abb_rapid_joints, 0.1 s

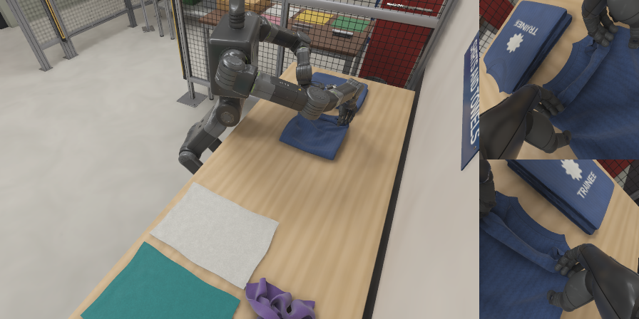R joints 73 2 -90 57 81 -63 -17, 507 53 846, -11 -32 -94, 30 89 -34, 37, tips 15 21 125, 21 73 125, 4 73 125, -13 73 122, -28 75 109. L joints 61 34 -88 122 50 -104 139, 324 107 858, -20 -27 -94, -56 -75 34, 37, tips 15 -21 124, 21 -72 125, 4 -73 125, -13 -73 121, -28 -75 109. Torso joints 342. Base. Camera 224 -1159 1761, -13 68 -72, 98 18 0
T_ROB_R: MoveAbsJ [73.2,2.5,-90.2,56.9,80.9,-63.4,-17.3], vmax, fine, tool0;
T_ROB_R: g_MoveTo 36.9;
T_ROB_R: Set_thumb [14.7,20.6,124.8];
T_ROB_R: Set_index [21.0,72.5,125.5];
T_ROB_R: Set_middle [4.2,72.6,125.1];
T_ROB_R: Set_ring [-12.6,72.7,121.6];
T_ROB_R: Set_little [-28.0,75.2,109.2];
T_ROB_L: MoveAbsJ [60.8,34.2,-87.6,122.0,50.2,-103.8,138.8], vmax, fine, tool0;
T_ROB_L: g_MoveTo 36.7;
T_ROB_L: Set_thumb [15.2,-20.9,124.2];
T_ROB_L: Set_index [21.0,-72.3,125.0];
T_ROB_L: Set_middle [4.3,-72.9,124.9];
T_ROB_L: Set_ring [-12.5,-73.2,121.2];
T_ROB_L: Set_little [-27.6,-74.9,109.0];
Set_torso [342.5];
Set_base [0.0,0.0,0.0];

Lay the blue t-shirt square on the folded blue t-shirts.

T_ROB_R: MoveAbsJ [73.1,0.4,-89.9,53.9,81.1,-63.3,-18.4], vmax, fine, tool0;
T_ROB_R: g_MoveTo 36.8;
T_ROB_R: Set_thumb [15.3,20.3,124.8];
T_ROB_R: Set_index [20.6,73.2,125.7];
T_ROB_R: Set_middle [3.8,73.2,125.6];
T_ROB_R: Set_ring [-12.6,72.8,121.6];
T_ROB_R: Set_little [-27.9,75.3,109.2];
T_ROB_L: MoveAbsJ [60.7,36.2,-87.4,122.1,49.9,-102.4,137.3], vmax, fine, tool0;
T_ROB_L: g_MoveTo 37.0;
T_ROB_L: Set_thumb [15.3,-20.5,123.8];
T_ROB_L: Set_middle [4.2,-73.6,125.6];
T_ROB_L: Set_little [-28.0,-75.0,109.4];
Set_base [0.0,0.1,0.0];
